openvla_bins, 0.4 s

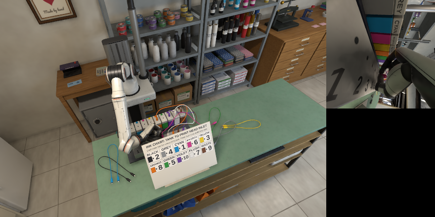R 3 198 1247, 87 31 39, 0 -78 62, 0, tips 24 53 155, 26 80 158, 9 64 88, -15 62 79, -32 60 72. Base. Camera 1960, -7 -68 -73

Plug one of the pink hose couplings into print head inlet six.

130 128 127 128 128 128 0 128 128 128 128 128 128 128 128 128 128 128 128 128 128 128 128 128 128
